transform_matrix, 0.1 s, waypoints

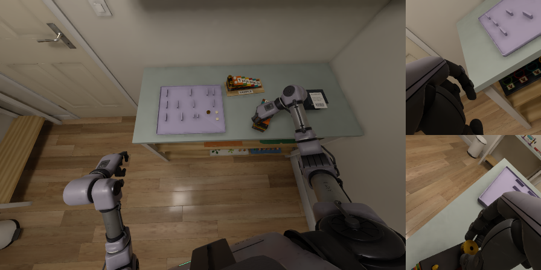R 459 -434 80, 0 0 -100, 9 100 0, 17, tips 15 30 124, 22 63 125, 5 62 125, -12 42 56, -28 39 51. L 410 299 147, 0 0 -100, -99 15 0, 15, tips 15 -25 109, 23 -67 109, 5 -43 74, -11 -40 66, -27 -38 59. Base. Head -17 69. Camera 213 -16 784, 35 -11 -93, -29 -96 0
right matrix: -0.996 0.093 0.000 0.459 0.093 0.996 -0.002 -0.434 0.000 -0.002 -1.000 0.080; gripper: 0.017; thumb: 0.015 0.030 0.124; index: 0.022 0.063 0.125; middle: 0.005 0.062 0.125; ring: -0.012 0.042 0.056; little: -0.028 0.039 0.051
left matrix: -0.152 -0.988 -0.002 0.410 -0.988 0.152 0.000 0.299 0.000 0.002 -1.000 0.147; gripper: 0.015; thumb: 0.015 -0.025 0.109; index: 0.023 -0.067 0.109; middle: 0.005 -0.043 0.074; ring: -0.011 -0.040 0.066; little: -0.027 -0.038 0.059
base: 0.000 0.000 0.000
head: -0.299 1.201

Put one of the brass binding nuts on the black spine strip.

right matrix: -0.955 0.298 0.000 0.460 0.298 0.955 -0.003 -0.434 -0.001 -0.002 -1.000 0.081; gripper: 0.003; thumb: 0.016 0.041 0.121; index: 0.021 0.056 0.123; middle: 0.005 0.057 0.123; ring: -0.011 0.041 0.057; little: -0.027 0.039 0.051
left matrix: -0.155 -0.988 -0.003 0.411 -0.988 0.155 0.000 0.298 0.001 0.003 -1.000 0.146; little: -0.027 -0.037 0.059
head: -0.296 1.201
